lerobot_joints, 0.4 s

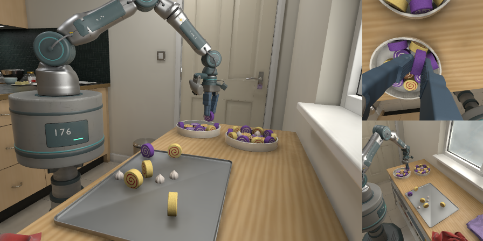R joints -68 51 83 -1 46 -122, 268 592 116, 1 -1 -100, 18 -98 1, 19. Torso joints 231. Base. Camera 1081 -135 335, -79 56 -23, 57 82 3
{"j1.pos": -68.4, "j2.pos": 51.2, "j3.pos": 83.1, "j4.pos": -0.8, "j5.pos": 45.9, "j6.pos": -121.7, "grip.pos": 21, "t1.pos": 230.8, "forward.pos": 0.0, "left.pos": 0.0, "turn_left.pos": 0.0}

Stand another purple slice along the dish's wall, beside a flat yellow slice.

{"j1.pos": -77.3, "j2.pos": 56.7, "j3.pos": 71.9, "j4.pos": 0.0, "j5.pos": 51.3, "j6.pos": -119.6, "grip.pos": 21, "t1.pos": 230.8, "forward.pos": 0.1, "left.pos": -0.1, "turn_left.pos": 0.0}
